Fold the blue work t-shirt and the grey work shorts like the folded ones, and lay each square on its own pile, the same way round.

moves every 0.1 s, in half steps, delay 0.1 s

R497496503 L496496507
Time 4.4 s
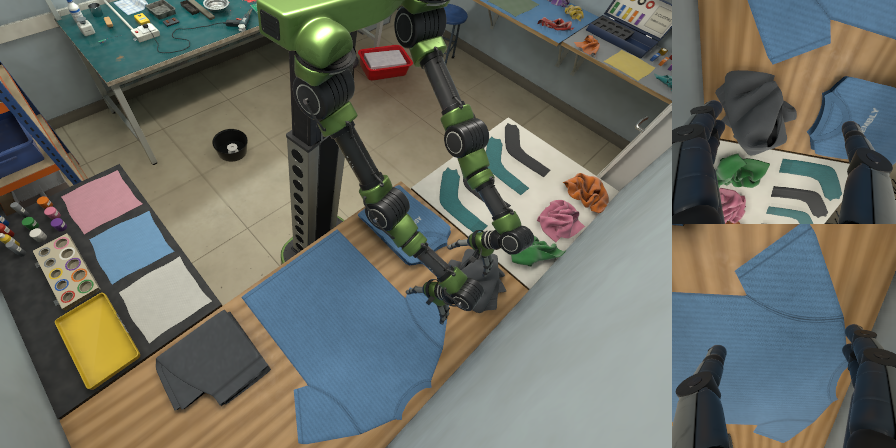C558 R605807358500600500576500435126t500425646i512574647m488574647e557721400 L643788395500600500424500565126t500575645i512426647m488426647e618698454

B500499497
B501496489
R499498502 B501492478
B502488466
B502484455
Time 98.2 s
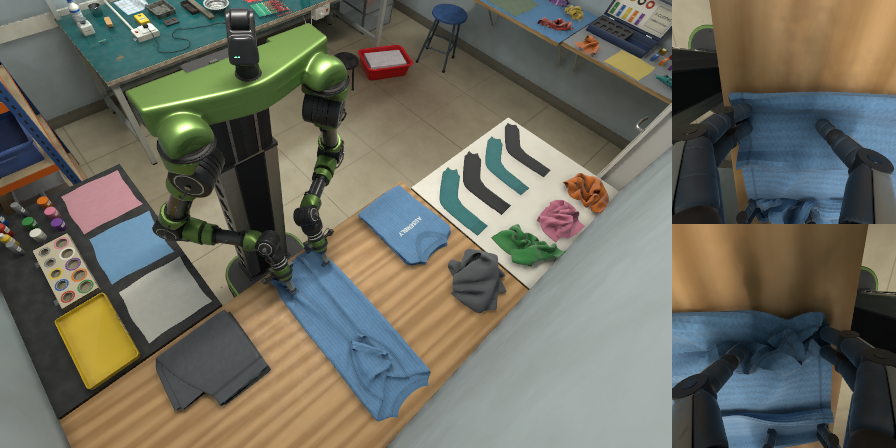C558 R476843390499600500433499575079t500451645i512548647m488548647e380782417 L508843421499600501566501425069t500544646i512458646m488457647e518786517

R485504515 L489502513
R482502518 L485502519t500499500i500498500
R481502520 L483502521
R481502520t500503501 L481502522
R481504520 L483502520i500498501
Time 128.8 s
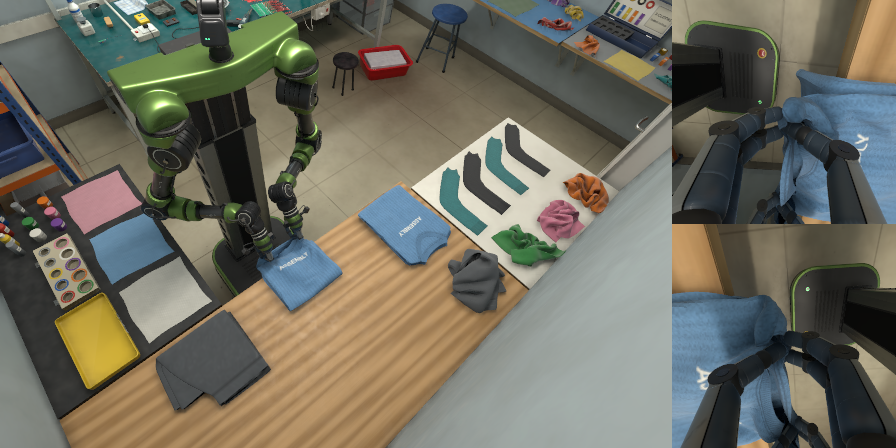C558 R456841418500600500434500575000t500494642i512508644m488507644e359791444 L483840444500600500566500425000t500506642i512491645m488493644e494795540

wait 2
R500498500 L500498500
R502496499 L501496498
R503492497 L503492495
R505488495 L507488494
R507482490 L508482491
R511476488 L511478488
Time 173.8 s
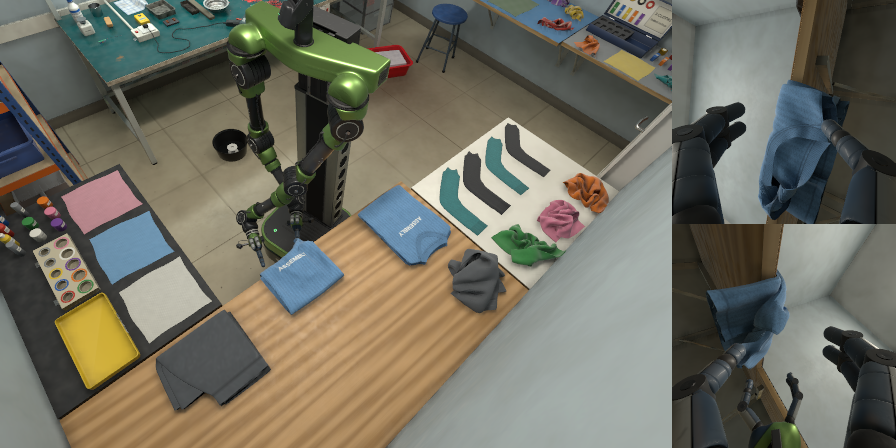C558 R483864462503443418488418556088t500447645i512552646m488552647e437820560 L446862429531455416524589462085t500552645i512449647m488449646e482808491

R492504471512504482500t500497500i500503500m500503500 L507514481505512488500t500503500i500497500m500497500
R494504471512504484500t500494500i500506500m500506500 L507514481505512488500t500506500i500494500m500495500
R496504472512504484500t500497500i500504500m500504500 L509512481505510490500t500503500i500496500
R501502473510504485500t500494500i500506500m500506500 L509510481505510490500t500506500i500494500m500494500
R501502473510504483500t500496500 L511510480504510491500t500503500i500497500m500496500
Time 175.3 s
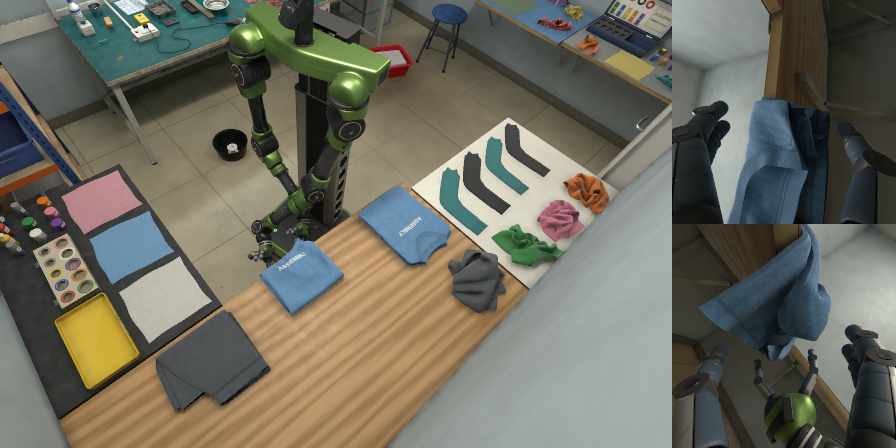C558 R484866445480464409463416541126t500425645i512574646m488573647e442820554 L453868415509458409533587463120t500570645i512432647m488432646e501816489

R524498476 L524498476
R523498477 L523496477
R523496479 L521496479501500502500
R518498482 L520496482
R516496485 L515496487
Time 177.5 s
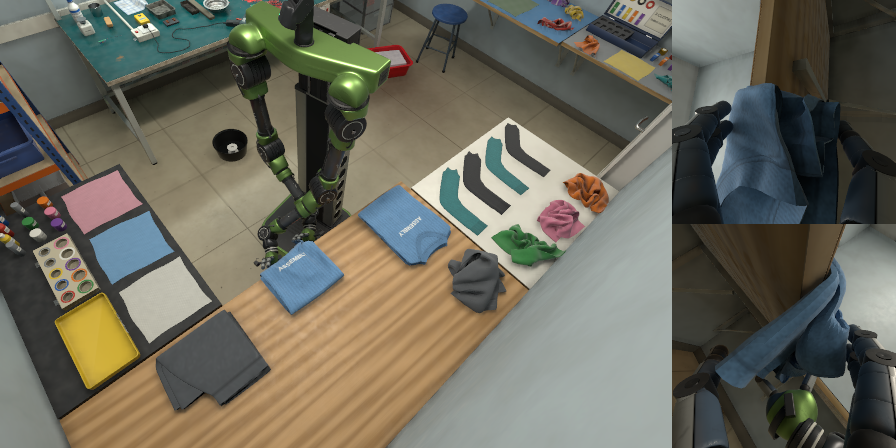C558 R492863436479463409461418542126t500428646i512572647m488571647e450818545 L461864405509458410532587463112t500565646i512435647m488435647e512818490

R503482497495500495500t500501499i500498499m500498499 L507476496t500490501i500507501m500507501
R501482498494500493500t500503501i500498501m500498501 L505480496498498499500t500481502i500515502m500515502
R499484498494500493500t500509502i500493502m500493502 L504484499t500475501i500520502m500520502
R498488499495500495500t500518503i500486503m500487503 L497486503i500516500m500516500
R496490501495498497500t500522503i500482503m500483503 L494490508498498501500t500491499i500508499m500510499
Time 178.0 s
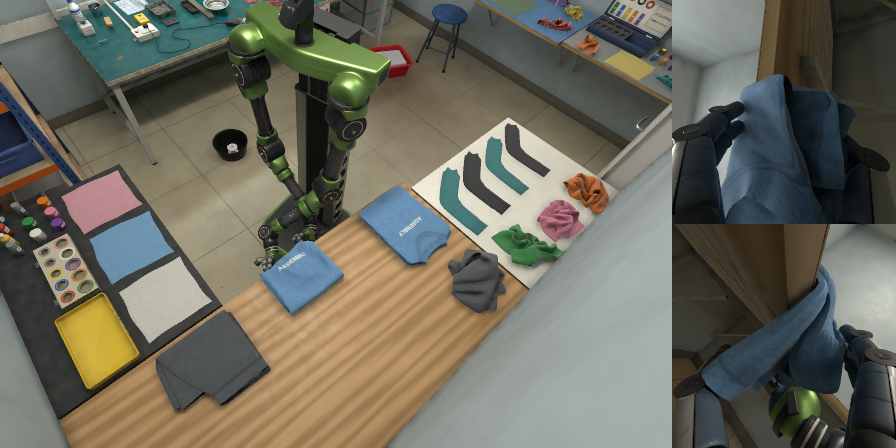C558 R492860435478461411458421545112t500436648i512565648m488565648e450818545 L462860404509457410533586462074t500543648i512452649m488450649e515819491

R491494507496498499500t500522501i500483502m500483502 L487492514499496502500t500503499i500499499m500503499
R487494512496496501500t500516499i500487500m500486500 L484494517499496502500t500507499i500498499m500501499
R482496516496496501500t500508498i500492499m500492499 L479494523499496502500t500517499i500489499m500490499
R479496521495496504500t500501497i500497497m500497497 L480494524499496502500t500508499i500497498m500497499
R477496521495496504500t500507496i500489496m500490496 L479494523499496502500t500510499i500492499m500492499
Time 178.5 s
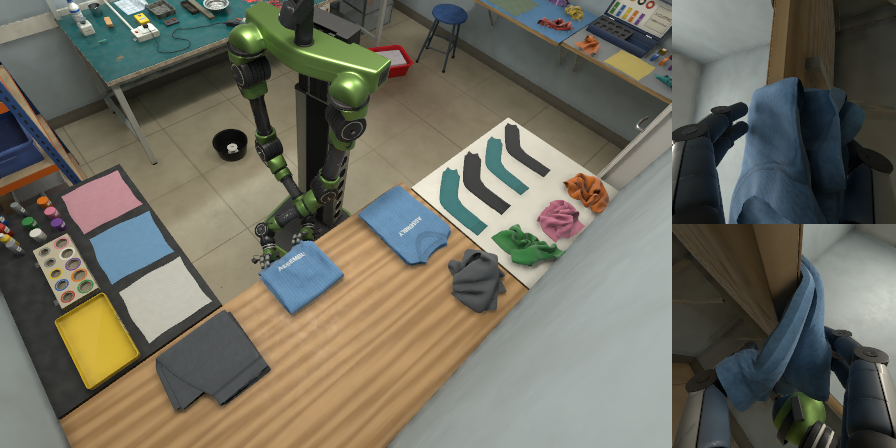C558 R490859437480458412457423547065t500462648i512544650m488544650e448818547 L459859407512457411533587462082t500549646i512450648m488450647e513819491

R479496523497494503500t500505497i500492497m500492497 L481494520499496502500t500504499i500497499m500497499
R481496520497494503500t500498499i500499499m500499499 L484492517499496502500i500497500m500497500
R482494518i500502500m500501500 L484490517499496504500t500499500i500501500m500501500
R482492518497496503500t500486501i500512500m500511500 L486490516499494504500t500495500i500503500m500504500
R482490518497494505500t500495500i500503500m500502500 L486488516499494504500t500497500m500503500
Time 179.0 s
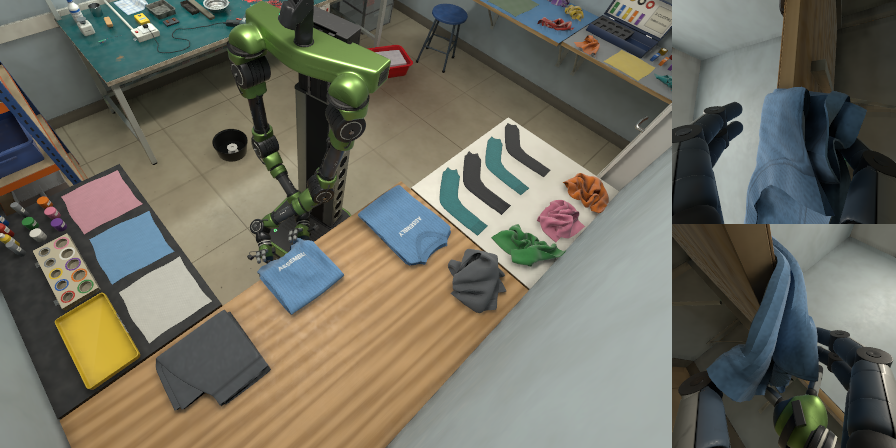C558 R485858441484456412457423547060t500462645i512538647m488539647e443819552 L456857411515457411532587463089t500554645i512447647m488447647e509818491

R484490517t500490500i500509500m500509500 L485488515501494504500t500495500i500503500m500504500
R485488515499494504500t500496500i500504500m500504500 L487486514501496504500t500499500i500500499m500501500
R487486512499496504500t500492500i500508500m500508500 L487486512501496504500t500496500i500503500m500503500
R487486512500494506500t500497500i500503500m500503500 L489486512499496504500t500499500
R489484512498494507500 L491484511500496506500t500496500i500503500m500503500
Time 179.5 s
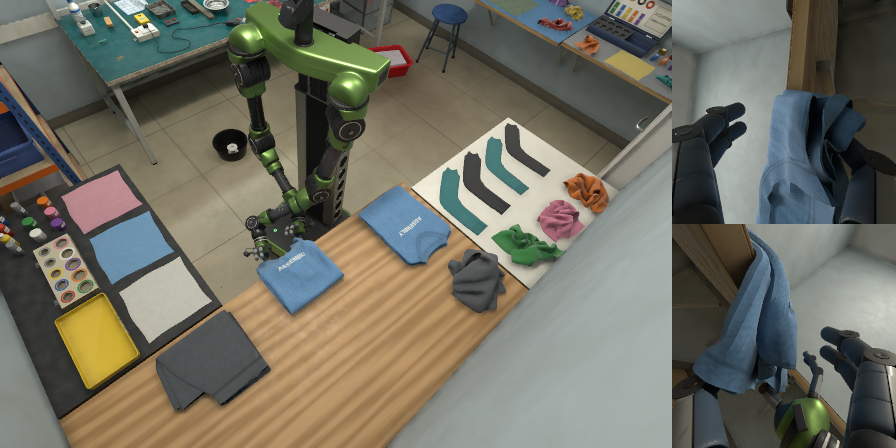C558 R482856444488455412458422546082t500450646i512549647m488549647e438820558 L453855414520458412531588465080t500549645i512451646m488451646e506817491

R489484512m500501500 L491482511502496506500t500498500i500503500m500503500
R490482509499496504500t500504500i500497500m500498500 L493482510502496506500t500496500i500503500m500503500
R492482509499496504500t500503500 L494482508501496504500t500499500
R494484508499496504500t500504500i500497500m500497500 L494484508501496504500t500496500i500503500m500503500
R496484507499496504500t500510500i500492500m500492500 L495484505501496504500t500499500i500501500m500501500
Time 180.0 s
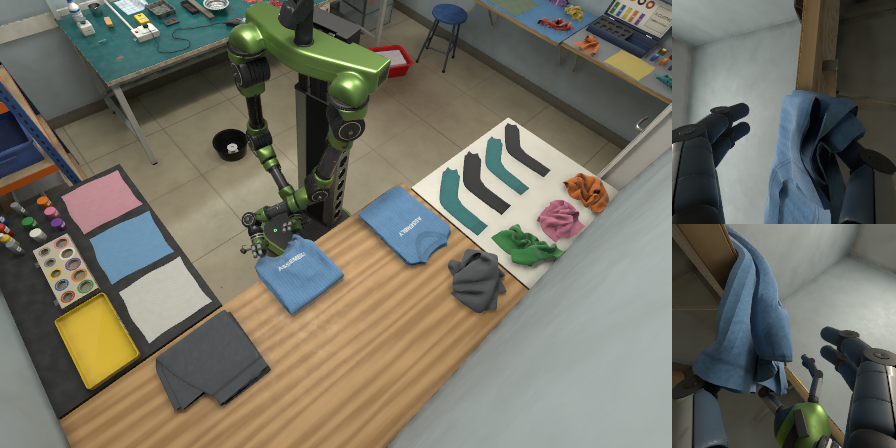C558 R480852445493454412459420545079t500452646i512547647m488548647e434820563 L451852416524459412529590466073t500546645i512455647m488455646e506817491

R495484505499496504500t500502500i500499500m500499500 L495486505i500501500m500501500
R495486505t500506500i500495500m500496500 L497486505501496502500i500501500m500501500
R499488502499498502500t500497500i500502500m500501500 L497488505
R499490502501498502500t500497500 L499490502501498502500
R501494502 L501494502i500501500
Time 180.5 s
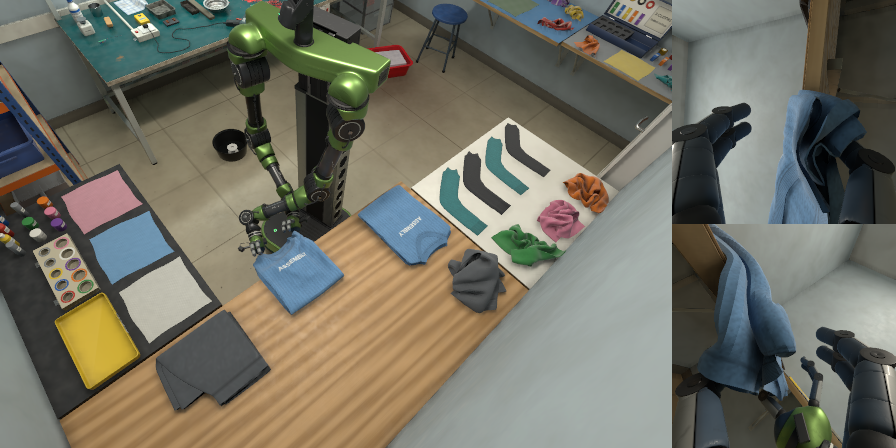C558 R479849446497453412460420544070t500457646i512543647m488544647e432820566 L450849417527460412528590468071t500544645i512456646m488456646e505817491

R501496502 L501496502
hold
R501498502
R501498502
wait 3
R501502498t500504500i500496500m500496500 L502500499t500499500
R500506494t500505500 L502502499t500495500i500504500m500504500
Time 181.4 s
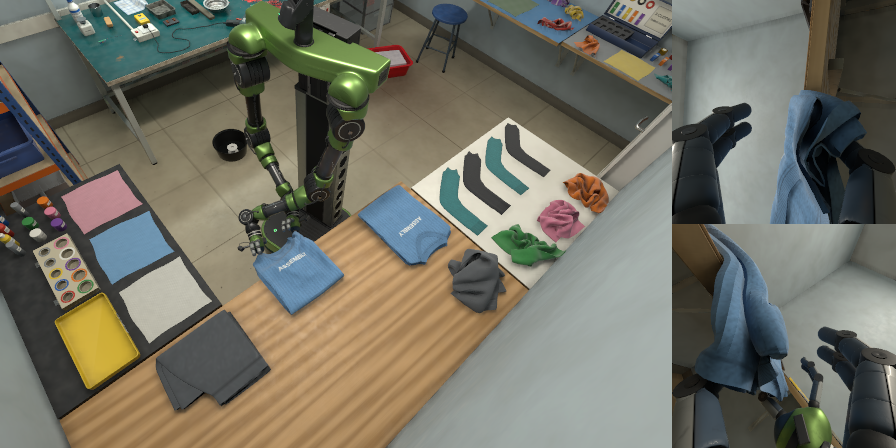C558 R479849446497454411460419543074t500454646i512545647m488545647e432820567 L450848417527461412528591468070t500544645i512457646m488456646e505817491

R497506490t500503500i500497500m500498500 L504504499t500496500
R495506491t500505500i500495500m500495500 Lt500495500i500504500m500504500
R495506489t500505500i500495500 L504504499t500487498i500510499m500510499
R497506490t500505500i500495500m500495500 L502504499t500496500i500505500m500505500
R497506490t500505500i500495500m500495500 L502504499t500495500i500504500m500504500
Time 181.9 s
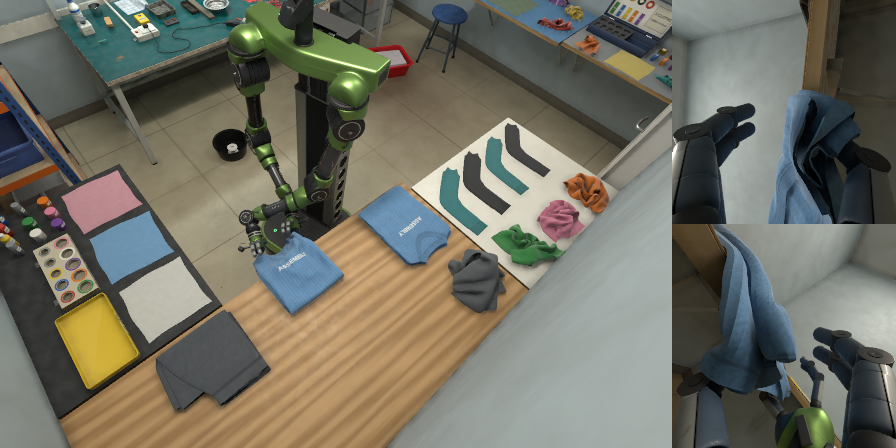C558 R478850445497454411460419543061t500460646i512539647m488539647e433820566 L450849417527461412528591468057t500537645i512462646m488462646e505817491

R498504492t500505499m500496499 L502504499t500494500i500506500m500506500
R498504492t500513497i500490498m500490498 L504504499t500499500i500501500m500501500
R500504494t500505500i500495500m500495500 L504504499t500496500i500504500m500504500
R501506496t500502501i500496500m500496500 L502504499t500502500i500501500m500501500
R503506497t500503500i500497500m500497500 L502504499t500499500i500503500m500503500
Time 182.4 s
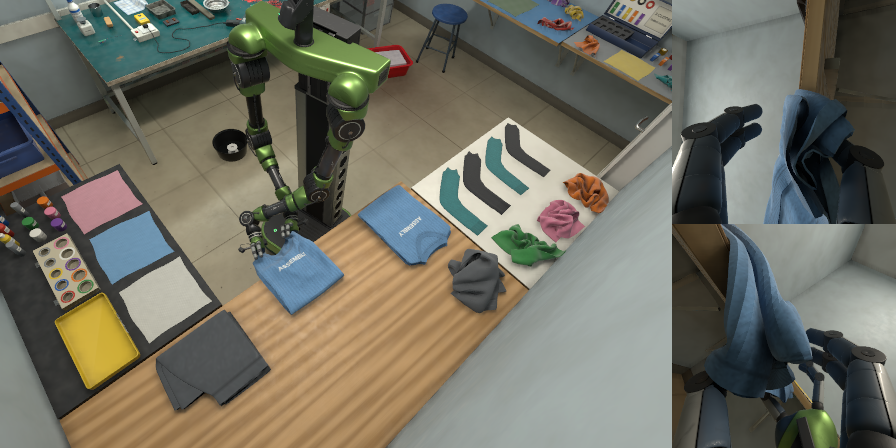C558 R478851443497454411460419543041t500472644i512530646m488530646e434820564 L451850416527461412528591468045t500531645i512468646m488468646e505817491

R504504499t500502500i500497500m500497500 L502504499t500498500
R506504500t500505499i500496499m500497499 L502504499i500503500m500502500
R507502504t500511497i500491498m500491498 L502504499t500497500i500503500m500503500
R510504505t500500501i500500501m500500501 L502504499t500491498i500508499m500508499
R510502507t500503500i500497500m500497500 L504504499t500499500i500501500m500501500
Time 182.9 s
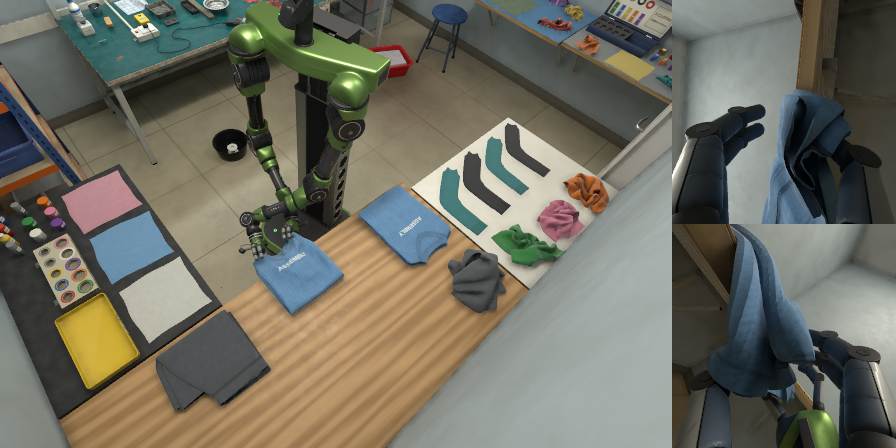C558 R478853442497454411460419543031t500476644i512525645m488525645e435820563 L451852416527461412528591468039t500528645i512472646m488471646e504817491

R513502511t500497502i500501501m500500501 L504504499t500493499i500505499m500505499
R516500512t500502500i500498500 L504504499t500500502i500501501m500502501
R516502514t500499501i500500501 L502504499t500497500i500503500m500503500
R516500514 L502504499t500500501i500501501m500501501
R516500514 L502504499t500496499i500503499m500502499
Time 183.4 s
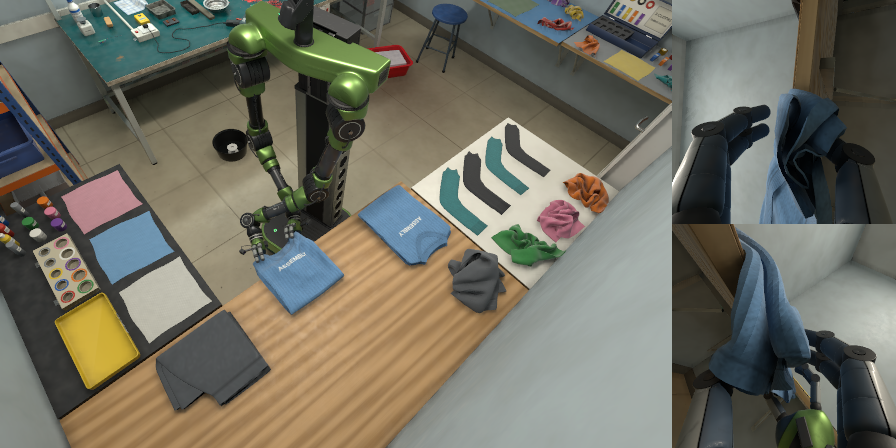C558 R481853444497454411460419543029t500477645i512523646m488523646e435820563 L451853416527461412528591468028t500523645i512477646m488477646e504817490

R516500514i500499500m500499500 L502504499t500489497i500508498m500508498
R514500513t500501500m500500501 L502504499t500496500i500504500m500504500
R514500513m500499501 Li500503501
R511500509m500501500 L504504499t500500501i500500501m500500501
R510500507t500505499i500496499m500497499 Lt500489496i500509497m500509497
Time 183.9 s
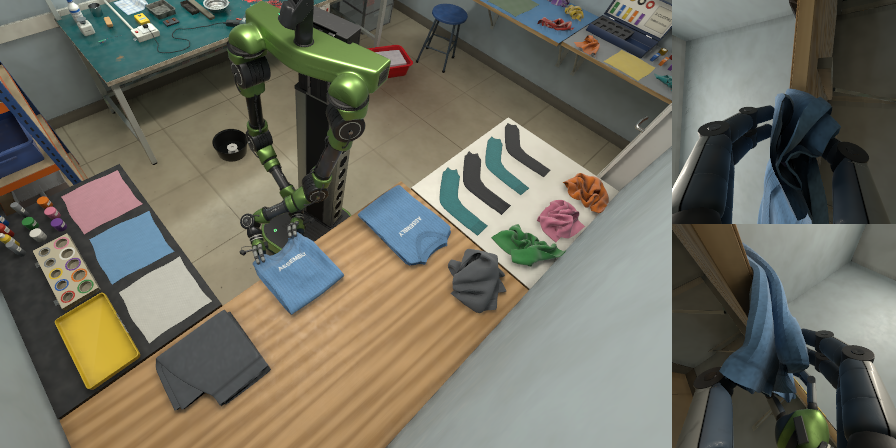C558 R484853447497454411460419543029t500477646i512523647m488523647e435820563 L451854415527461412528591468017t500517644i512482646m488482646e503816490

Rt500508497i500493498m500494498 L504504499t500480491i500515494m500516494
R505500503 Lt500482491i500515494
Rt500504499 Lt500489495i500510497m500509497
Rt500500501i500499500m500499500 Lt500491497i500507498m500506499
Rt500498501i500501501m500501501 Lt500493498i500506499m500505499
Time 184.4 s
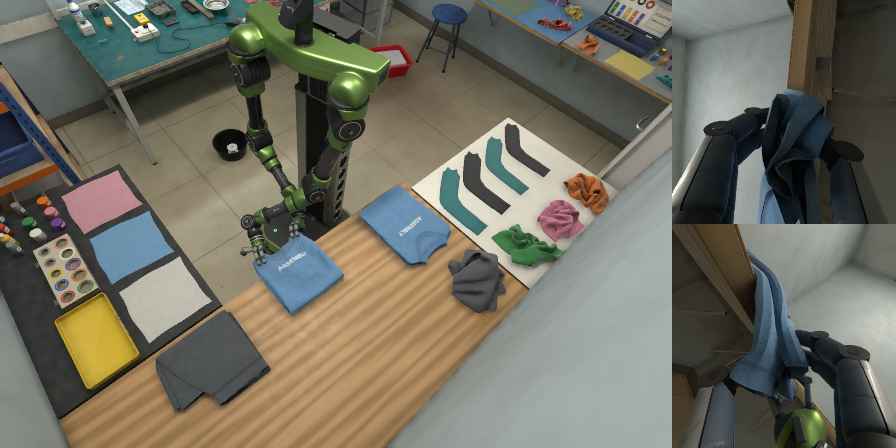C558 R485854447497454411460419543017t500483644i512517645m488518645e435820562 L452855415527461412528591468004t500510643i512488645m488488644e503816490

Lt500494498i500505499m500504499
Rt500499501 Lt500495498i500504499m500503499
Lt500498499i500502499m500502500
Rt500499500 Lt500499500i500501500m500500501
Lt500500501i500500501m500499501
Lt500501501i500499500
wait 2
Lt500501500i500500501m500499500
Rt500502500i500499500m500499500 Lt500499500i500501500m500501500
R502502501t500504499i500497499m500497499 L500500500t500496499i500504499m500503499
Rt500507499i500495499m500495499 L502502499t500491497i500507498m500507498
R504504499t500511496i500492497m500492497 Lt500486493i500512495m500511495
R504504499t500516494i500487496m500488496 Lt500482491i500515494m500514494
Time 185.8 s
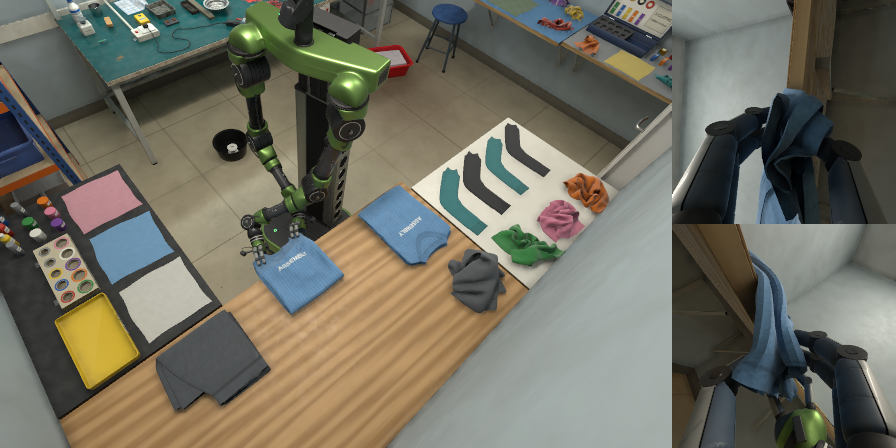C558 R486854447497454411460419543012t500486644i512515645m488515645e435820562 L452855415527461412528591468004t500510644i512488646m488488646e503816490

R503506497t500516492i500486495m500487495 Lt500481490i500516493m500515494
R504506499t500515493m500487496 Lt500481490i500516493m500515494
Rt500516492i500486495m500487495
R502502499m500487495
Rt500517491i500486494
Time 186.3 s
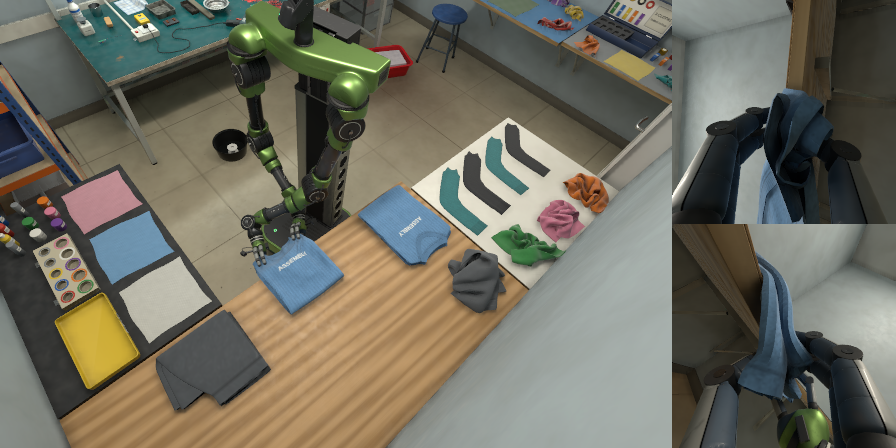C558 R486855447497454411460419543004t500490642i512511645m488511644e436820561 L452855415527461412528591468003t500509644i512489645m488489645e503816490

Rm500486495
hold
hold
Ri500486494
hold
hold
Rm500486494
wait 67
R502498501 L501500502
L501500502501500502500
R502496501 L501498502503500503500
R502496501501500502500 L501496502
R502494501 L501494504505500505500
R501494502501498504500 L503494503508500506500
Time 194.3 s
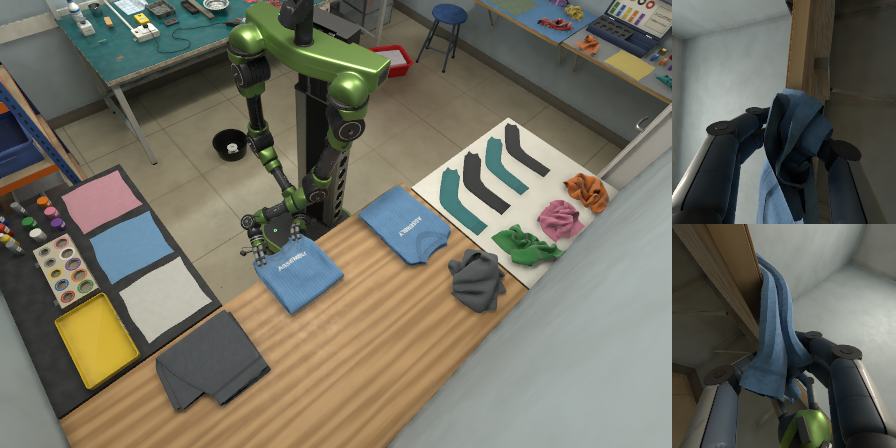C558 R486855447497454411460419543004t500490642i512511645m488511645e436820561 L452855415528462412526591469003t500509644i512489645m488489645e503816490

R501492504501498504500 L502490501509500508500
R501492504504500505500 L502490501511500509500
R501490504504500505500 L502488501512500511500
R501490504504500505500 L502488501514500513500
R501488504504498505500 L504486501514500513500
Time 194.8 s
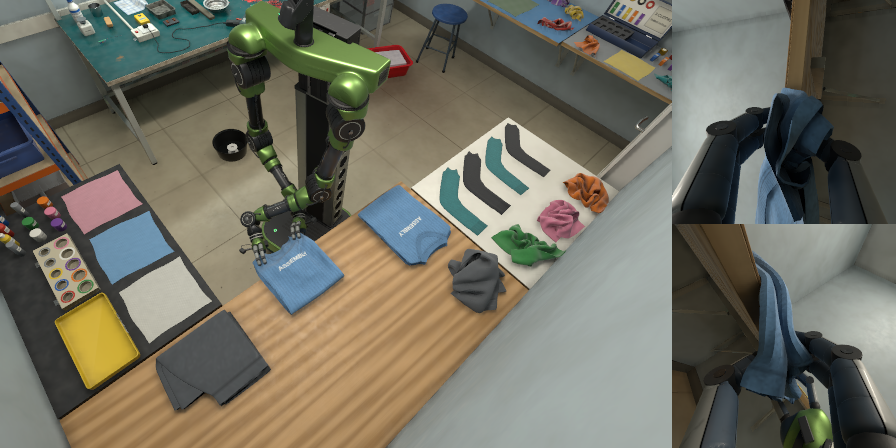C558 R486854447499455411462417542004t500490642i512511645m488511645e435820562 L452854415529470409521595476003t500510644i512489645m488489645e507817491

R503488503504500505500 L504486501515500515500
R501486504504500505500 L504484501517500516500
R501488504504500507500 L505484503517500516500
R501486504504498507500 L505484503517500516500
R503486503504498507500 L505484503517500516500t500480489
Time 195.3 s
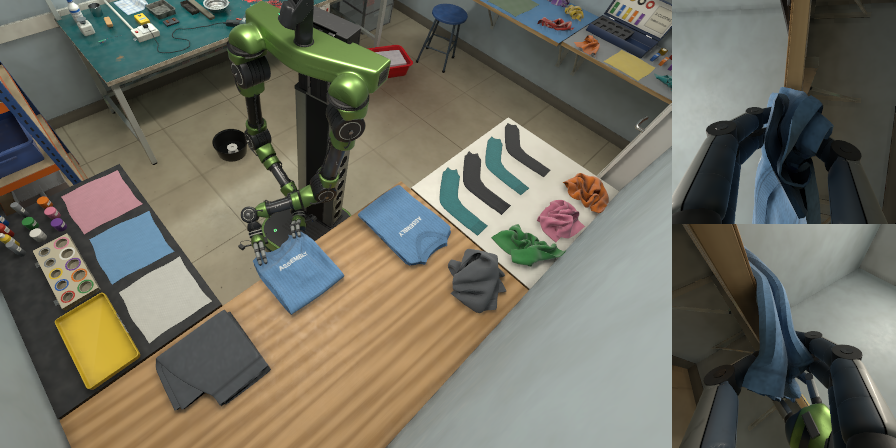C558 R487851447501458409465415539004t500490642i512511645m488511645e433820565 L453851415532484406511599487003t500510644i512489645m488490645e513819493

R502486506506498507500 L504484501517500516500
R502486506506500507500 L504482501518500518500
R502486506504500507500 L504484501518500518500
R503484503504500507500 L506484500516500518500
R501486504504498507500 L504484501515500516500
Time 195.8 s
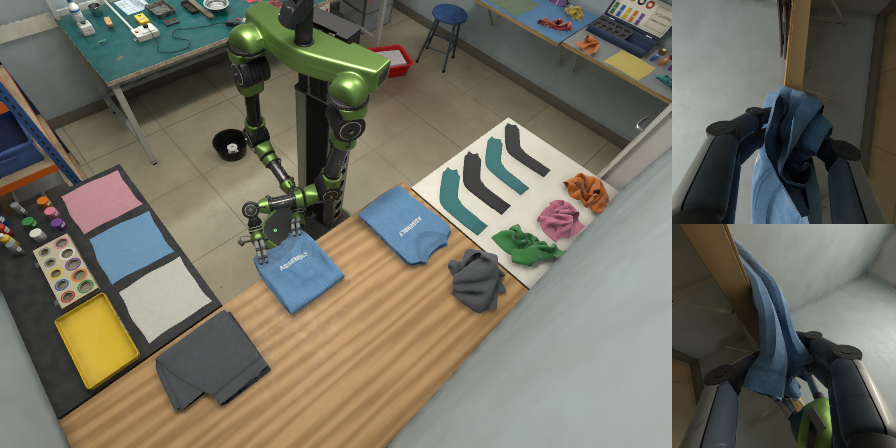C558 R487848448504462408469412535004t500490642i512511645m488511645e430819568 L454848415533501405499600500003t500510644i512489645m488490645e517819494

R501486504504498507500 L504484501515500516500
R501488504504500507500 L504484501517500516500
R501486504504500507500 L506484500518500518500
R504486505504500507500 L506484500518500518500
R502486506504498507500 L506484500516500518500
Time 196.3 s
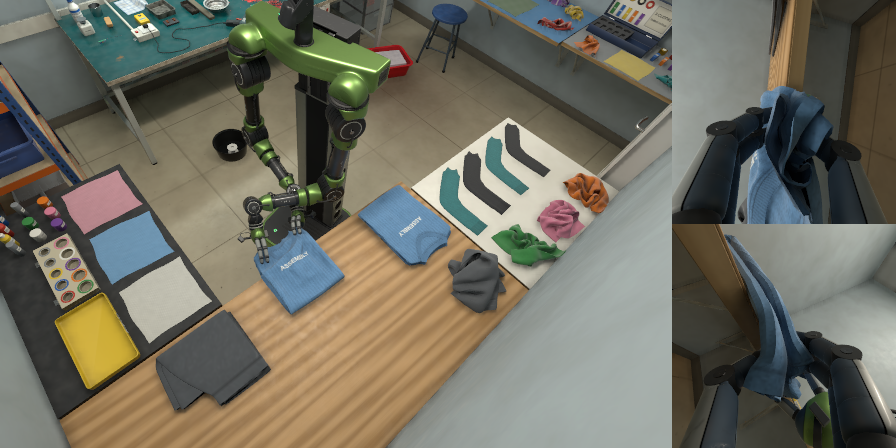C558 R487846449506465407474409532004t500490642i512511645m488511645e429819570 L454846415531516407486598513002t500510644i512489645m488490645e520820494

R504486505504498507500 L504484501516500518500
R501486504504498507500 L506484500516500518500
R501486504504500507500 L505484503516500518500
R501486504504500507500 L507484502516500518500
R502486506504500507500 L506484500516500518500
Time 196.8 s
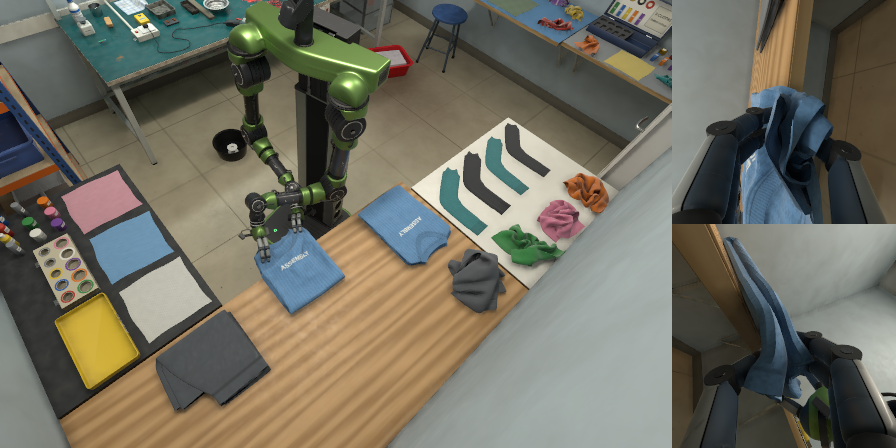C558 R487843449509468406478407529004t500490642i512511645m488511645e427819572 L455843415528532409474593525002t500510644i512489645m488490645e523820495

R502486506504498507500 L506482500516500518500
R502486506504498507500 L506484500516500518500
R501486504502498508500 L504484501516500518500
R501486504502498508500 L506486500514500519500
R501486504504500507500 L504484501514500519500
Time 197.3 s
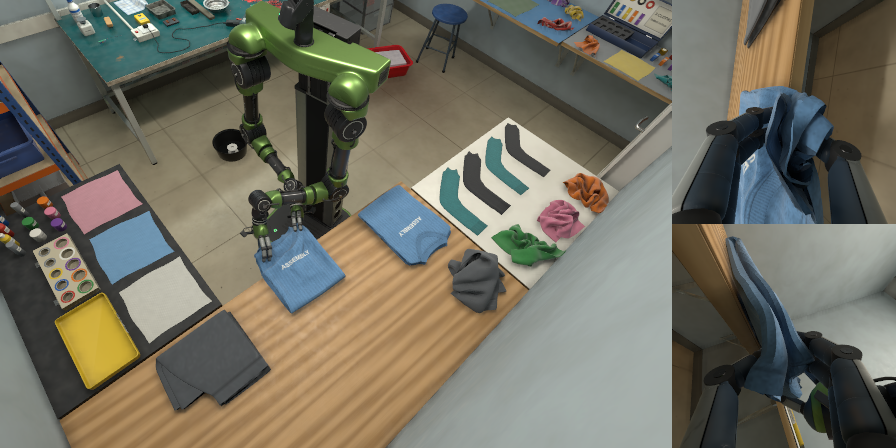C558 R487840450511472405483405526004t500490642i512511645m488511645e426818573 L456840415523546414461585536002t500510644i512489645m488490645e525820495

R501486504504500505500 L506486500513500517500
R503488503504500505500 L504486501513500515500
R501490504502498506500 L504488501510500514500
R501490504502498506500 L504488501510500512500
R501492504 L504490501508500512500
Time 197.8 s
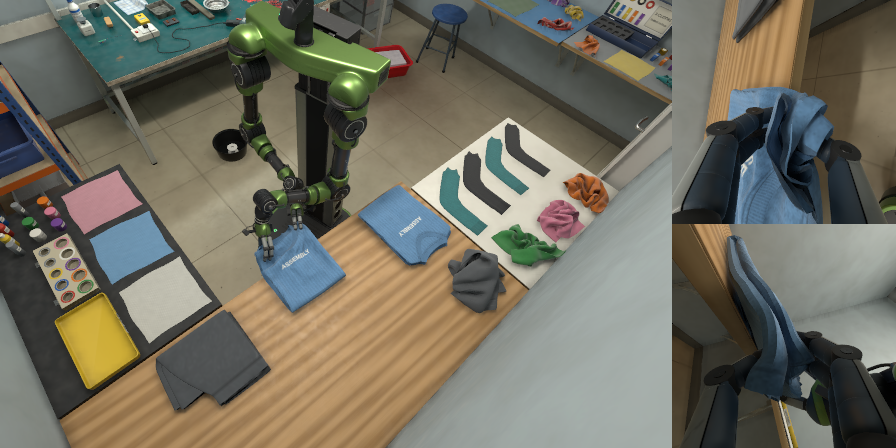C558 R488838450513475404487404524004t500490642i512511645m488511645e425818574 L457838415516557419452576544002t500510644i512489645m488490645e526820496

R501492504501500504500 L504492501507500510500
R501494504 L502494501507500509500
R501494502 L502494501
R501496502501500502500 L501494502503500503500
hold
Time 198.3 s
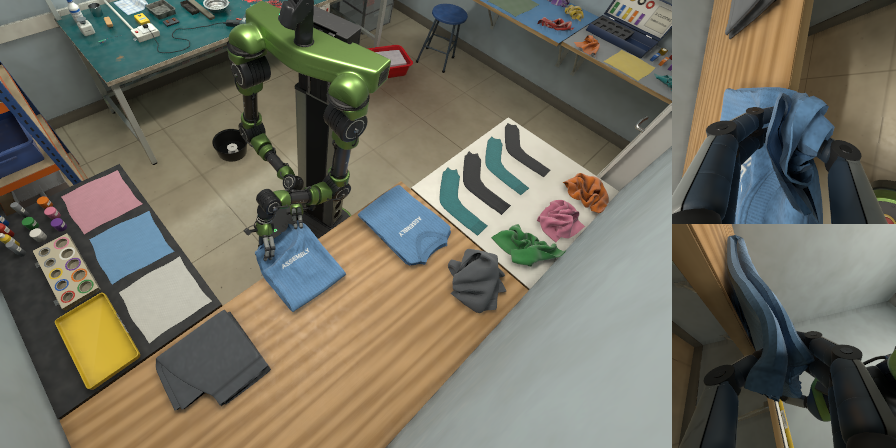C558 R488837451514476404489403523004t500490642i512511645m488511645e425818574 L457836415512562422447570548002t500510644i512489645m488490645e526820496

L500498500501500502500
L502498501501500502500
hold
hold
L501500502
